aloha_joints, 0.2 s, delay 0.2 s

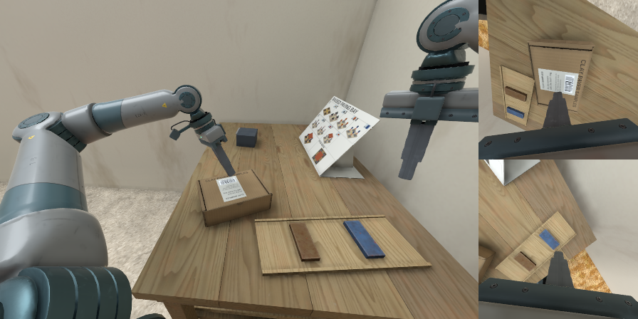R joints 124 17 -100 83 121 -104 78, 593 -73 248, -5 -16 -99, -23 -96 17, 0. L joints 121 75 -103 119 -67 77 20, 516 347 128, 19 -38 -91, 44 86 -27, 0. Torso joints 534. Base. Head 34 31. Camera 142 62 465, 71 47 -52, 55 -83 0
[2.119, 1.303, -1.806, 2.079, -1.177, 1.339, 0.354, 0.00, 2.172, 0.295, -1.752, 1.444, 2.108, -1.807, 1.354, 0.00, 0.534, 0.000, 0.000, 0.000, 0.588, 0.535]

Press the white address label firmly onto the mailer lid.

[2.155, 1.095, -1.828, 2.084, -1.221, 1.565, 0.409, 0.00, 2.173, 0.295, -1.751, 1.444, 2.108, -1.807, 1.354, 0.01, 0.534, 0.000, 0.000, 0.000, 0.586, 0.535]
